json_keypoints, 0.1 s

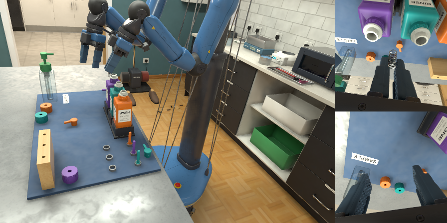R 536 -50 193, 24 8 -97, -34 94 0, 68. L 512 105 222, 43 -13 -89, 29 96 1, 12. Base. Camera 830 881 532, -54 -68 -50, -82 57 12
{"right": {"points": [507.4, -60.1, 309.3, 550.7, -91.4, 193.2, 520.8, -8.4, 193.2]}, "left": {"points": [460.4, 120.0, 328.9, 517.2, 120.3, 221.9, 507.7, 89.4, 221.7]}, "base": [0.0, 0.0, 0.000]}

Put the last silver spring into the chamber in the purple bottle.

{"right": {"points": [507.4, -59.9, 309.4, 550.7, -91.2, 193.2, 520.8, -8.2, 193.2]}, "left": {"points": [441.0, 91.9, 332.8, 493.1, 88.0, 223.8, 482.5, 60.7, 223.7]}}
